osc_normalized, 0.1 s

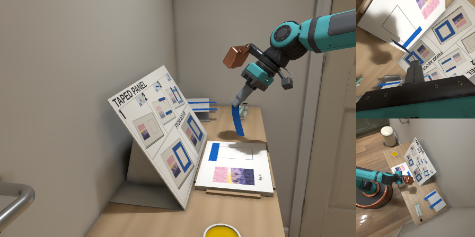R 583 127 166, 43 47 -77, -24 88 40, 0. Camera 94 714 409, 75 -56 -36, -61 -79 -6

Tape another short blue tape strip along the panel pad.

[-0.134, 0.059, -0.020, 0.021, -0.024, 0.091, 1.00]
